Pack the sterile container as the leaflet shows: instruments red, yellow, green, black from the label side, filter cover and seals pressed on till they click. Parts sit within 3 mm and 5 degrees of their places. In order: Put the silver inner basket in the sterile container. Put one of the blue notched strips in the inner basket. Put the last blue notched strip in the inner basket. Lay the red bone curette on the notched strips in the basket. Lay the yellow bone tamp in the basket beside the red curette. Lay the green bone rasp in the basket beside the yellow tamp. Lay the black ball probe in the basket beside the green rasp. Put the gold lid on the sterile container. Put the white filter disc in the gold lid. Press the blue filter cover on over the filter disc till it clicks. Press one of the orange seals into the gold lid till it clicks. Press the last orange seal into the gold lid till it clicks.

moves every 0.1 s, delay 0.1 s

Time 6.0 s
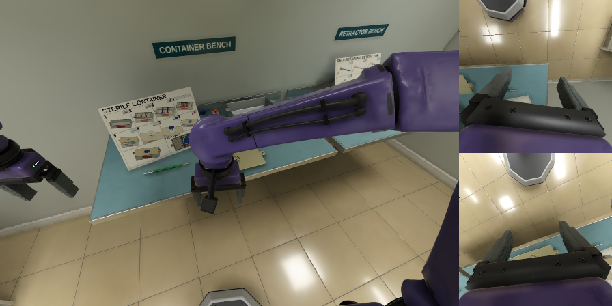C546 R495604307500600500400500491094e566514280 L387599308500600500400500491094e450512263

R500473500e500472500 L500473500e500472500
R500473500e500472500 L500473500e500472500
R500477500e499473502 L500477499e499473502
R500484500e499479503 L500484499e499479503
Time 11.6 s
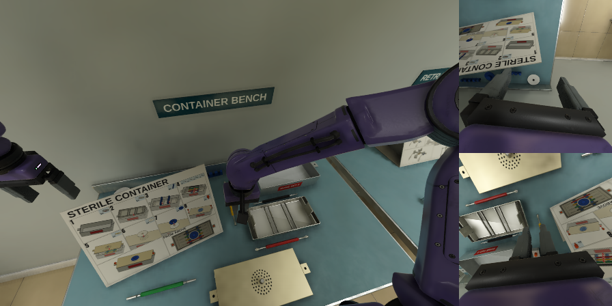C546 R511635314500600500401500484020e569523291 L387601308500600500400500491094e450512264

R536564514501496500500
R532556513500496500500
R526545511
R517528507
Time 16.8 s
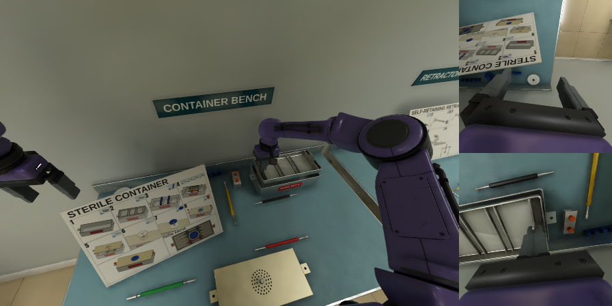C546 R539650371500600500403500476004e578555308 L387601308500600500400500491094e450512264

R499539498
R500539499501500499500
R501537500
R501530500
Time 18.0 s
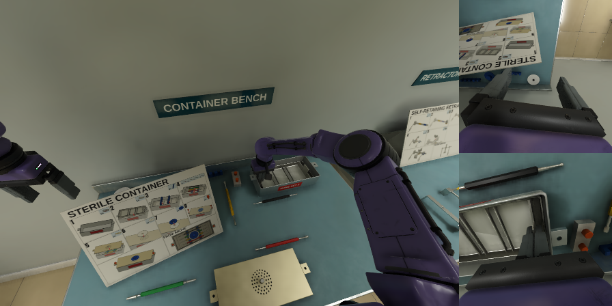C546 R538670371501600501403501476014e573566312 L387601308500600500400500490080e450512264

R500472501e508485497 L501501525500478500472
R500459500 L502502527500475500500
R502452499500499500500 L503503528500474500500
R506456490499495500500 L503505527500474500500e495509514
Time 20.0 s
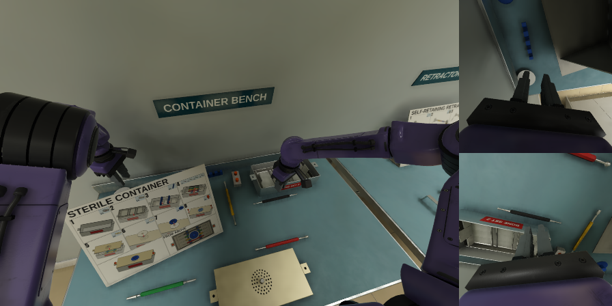C546 R552649346500600500421500439014e599546295 L402637345500600499490499401026e446536290

R500500500 L522566514501476500500
L518559511500482500500
L512549508501487500500
L507531504
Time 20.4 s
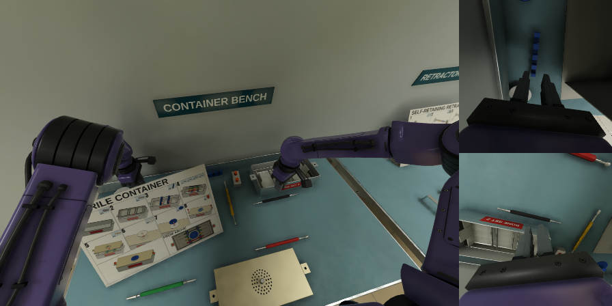C546 R552649346500600500421500439014e599546295 L409657349500600499517499401026e446548297

L503516502
hold
hold
L500500500500500500500
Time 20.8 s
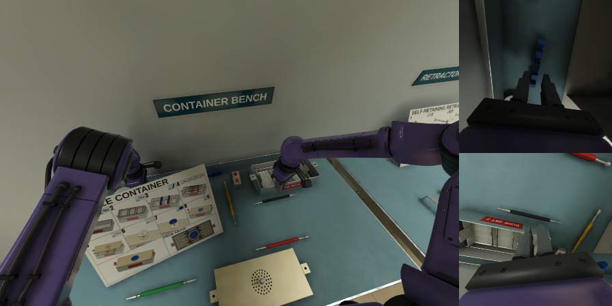C546 R552649346500600500421500439014e599546295 L411665350500600500523500403026e446554299

hold
L500500500
L501500500
L506500501
L511500502
L510500502
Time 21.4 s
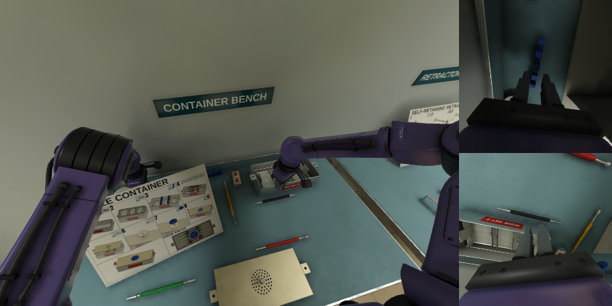C546 R552649346500600500421500439014e599546295 L411665351500600500523500403026e446554299

hold
L502499500499500501500
hold
hold
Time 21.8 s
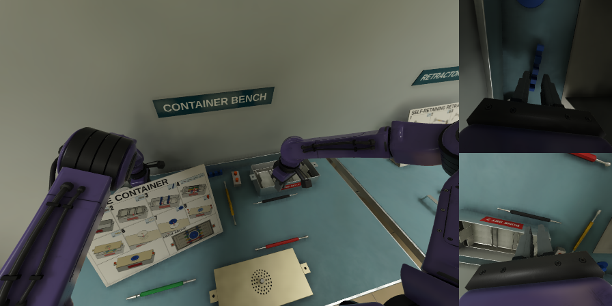C546 R552649346500600500421500439014e599546295 L414665351500600500523500403026e447554299

L500500500
L500502500
L500509500501501499500
L500518500
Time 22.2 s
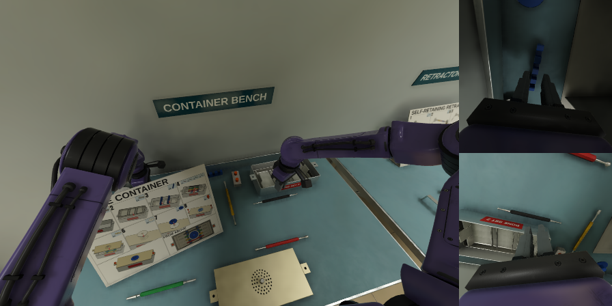C546 R552649346500600500421500439014e599546295 L414665351499600499523499403026e448554299

L500524500
L500526500
L500523500
L501519499
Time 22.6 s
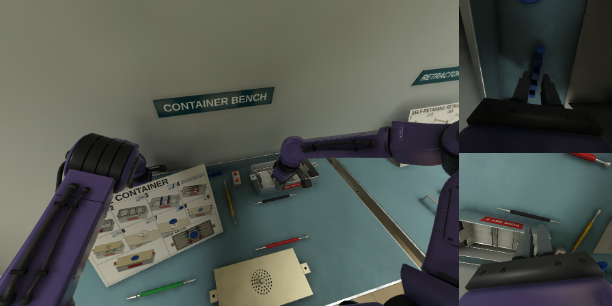C546 R552649346500600500421500439014e599546295 L414672351500600500522500402026e446558300

L500512499
L500506500
hold
hold
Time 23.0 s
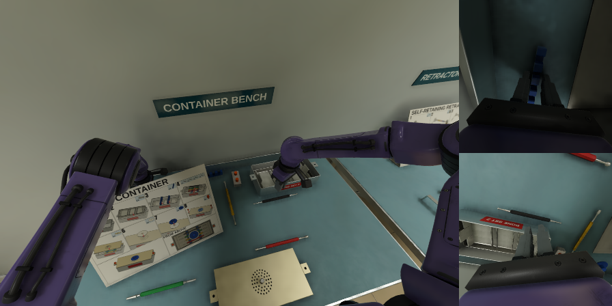C546 R552649346500600500421500439014e599546295 L414676351500600500522500402026e445561301

hold
L500500500500500500474
hold
hold
hold
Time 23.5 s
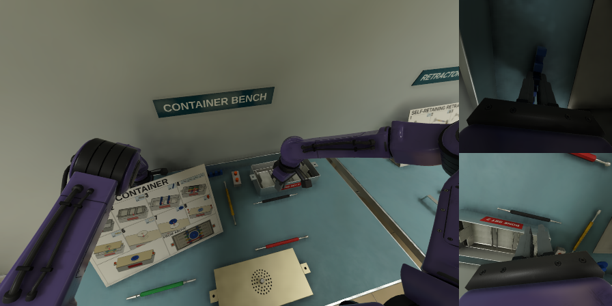C546 R552649346500600500421500439014e599546295 L414676351500600500522500402013e445562301

L500498499
L500486499
L500472497500501500500
L500454495500503500500e503461489
L501442491500505500500e502451484
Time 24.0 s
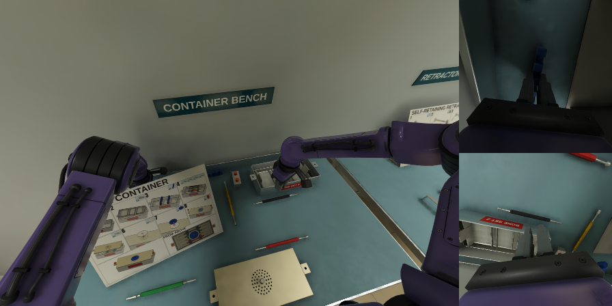C546 R552649346500600500421500439014e599546295 L414673351500600500522500402013e446559300

L501435487500507500500e502445478
L501432484499508500500e499443473
L501431482499509500500e500445469
L501431481499510500500
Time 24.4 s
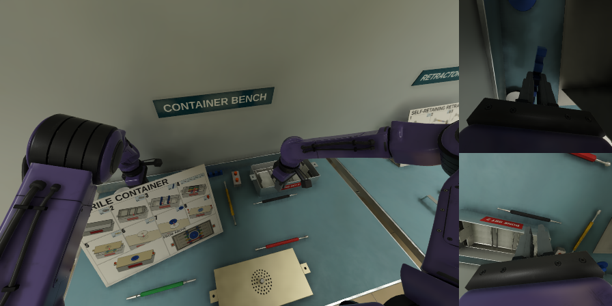C546 R552649346500600500421500439014e599546296 L414655348500600501515501401013e446543294

L501431480499510500500
L501432479499511500500e500454460
L501432478499511500500e498457458
L501432478499511500500e499461457
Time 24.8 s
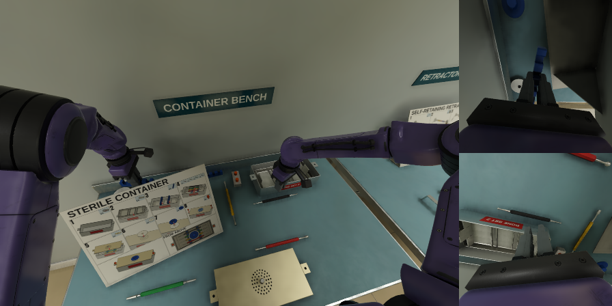C546 R552649346500600500421500439014e599546295 L414633342500600501505501400013e447527283

L501433479499511500500e503466457
L501435480500510500500e505471459
L501444482500509500500
L500455486499507500500
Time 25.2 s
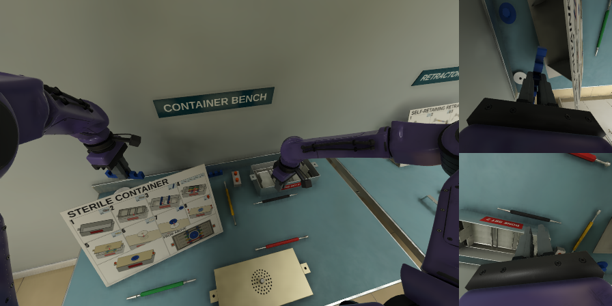C546 R552649346500600500421500439014e599546296 L415612335500600501493500400013e448515270

L500471491499505500500
hold
hold
hold
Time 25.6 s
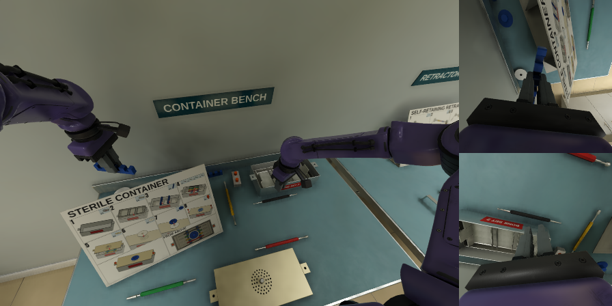C546 R552649346500600500421500439014e599546296 L415601332500600500486500401013e448511263

hold
hold
B499500499
B494500493
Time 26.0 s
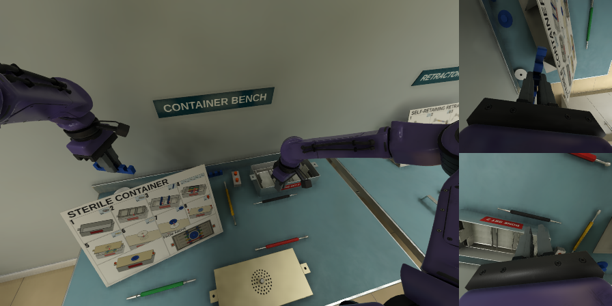C546 R552649346500600500421500439014e599546296 L415600332500600500486500401013e448511262

B485500481
R501499498 B473501465
R503498496 L503497496 B462502451
B452503440
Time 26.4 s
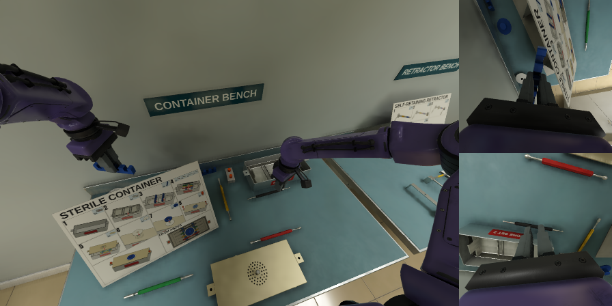C546 R553650345501600500421500439014e598546298 L415601331500600499486499401013e448511262

R503498496 B445503433
R501499497 B441504427
L499500499 B439504423
B438505423
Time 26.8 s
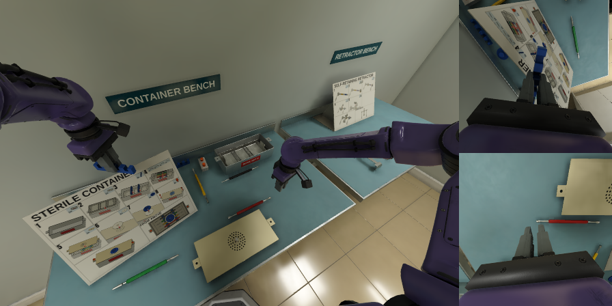C546 R553649345500600500421500439014e596546301 L415600332500600500486500401013e446511264

B440504427
B445504432
B452503441
B460502451
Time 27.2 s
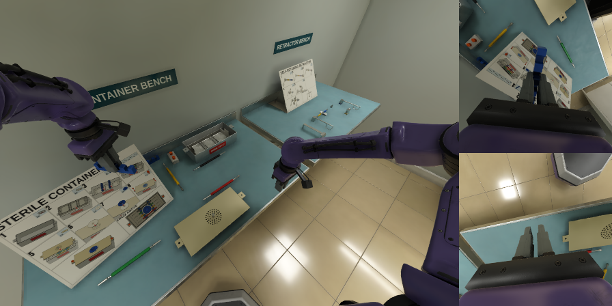C546 R553649346500600500421500439014e597546301 L415600332500600500486500401013e446511265

R497501503 L496502502 B470502465
B481501477
B493501490
R498501503 B499501488
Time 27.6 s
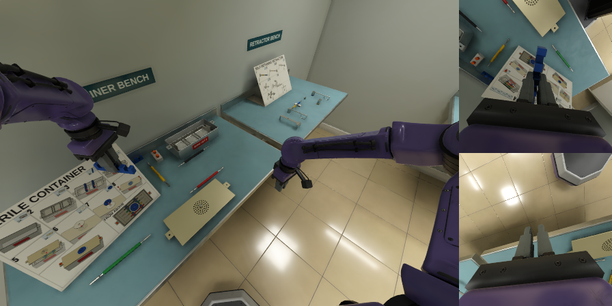C546 R553649346500600501421500439014e599546297 L415600332500600500486500401013e448511264

B501501470
R500501501 B501501450
L504498499 B501501439
R505500498 B500501437
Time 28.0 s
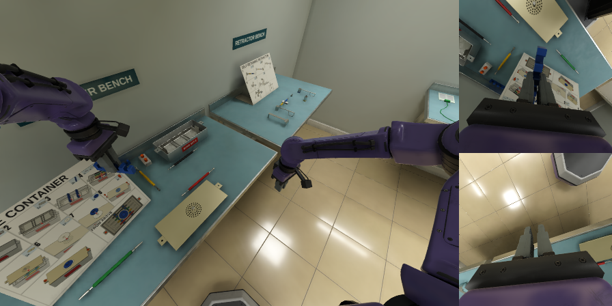C546 R553649345501600500421500439014e599546297 L415601331500600500486500401013e448511261

B499501444
B500501459
R497499500 B500501479
R496499500 L496501499 B504501495
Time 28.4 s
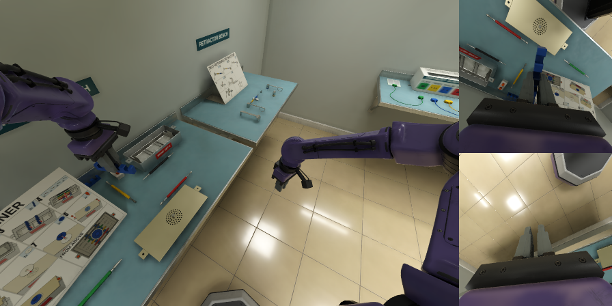C546 R553649346500600500421500439014e598546296 L415600332499600500486500401013e447511262

B513501502
R498500501 L498500500 B526501501
B538500495
B548500492
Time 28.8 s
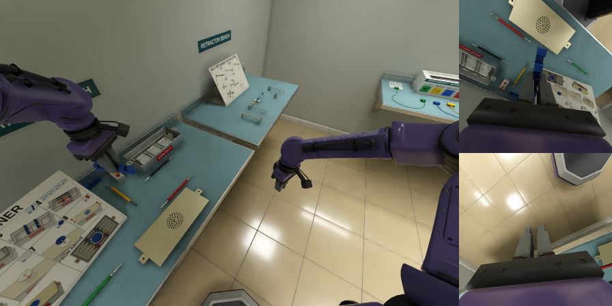C545 R553649346500600501421501439014e600546296 L415600332500600501486501401013e449511262

B556500493
B562500495
B567499494
B568499495
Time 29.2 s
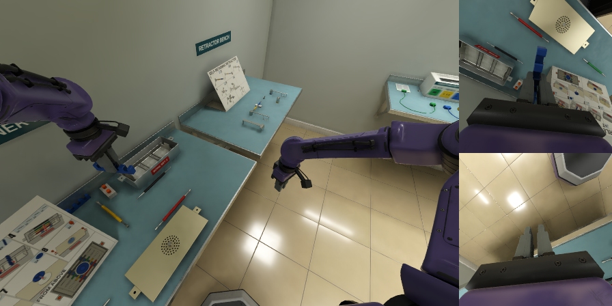C546 R552649346500600500421500439014e599546292 L415600332500600500486500401013e448511259

B567499496
B564499497
B559499497
L500499498 B551499498
